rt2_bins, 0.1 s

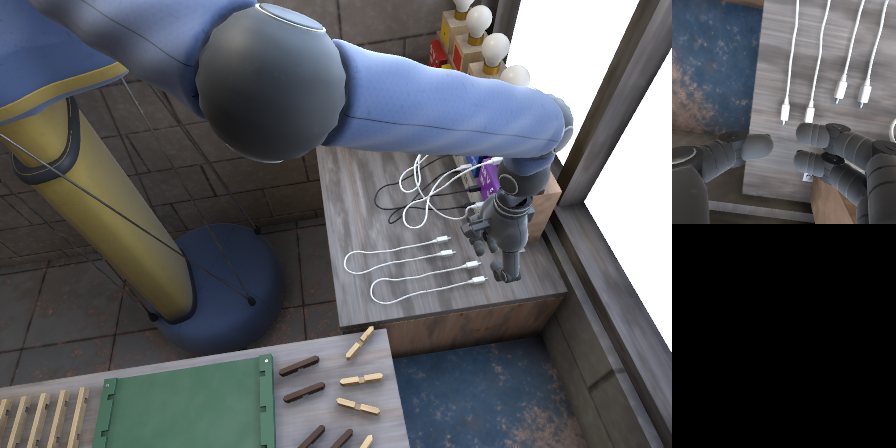R 689 -693 873, -1 1 -100, 15 99 0, 20, tips 0 -22 159, 15 21 160, -15 21 160. Camera 297 -1046 1683, 14 57 -81, 93 -36 -10

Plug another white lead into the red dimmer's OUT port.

0 129 128 122 128 128 128 222 128 128 128 128 128 128 128 128 128
